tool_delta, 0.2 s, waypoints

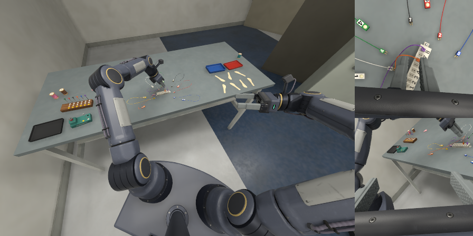R 266 379 344, -94 23 27, 35 42 84, 110. L -110 591 696, 34 91 23, 62 -3 -78, 16. Camera 1521, 0 83 56, 100 0 0

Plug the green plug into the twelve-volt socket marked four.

R500500500500500500500 L505491496506497483500
